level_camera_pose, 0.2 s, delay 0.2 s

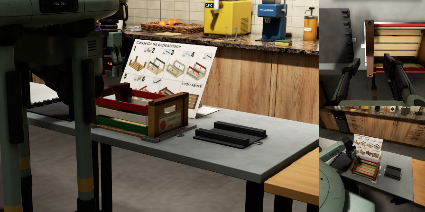R -182 339 1932, 0 100 1, 80 0 -61, 62. Base. Camera 522, 0 24 97, 100 -1 0
R455585733500600501580500439062 B500500500

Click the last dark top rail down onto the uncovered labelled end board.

R453574722500600501580501439090
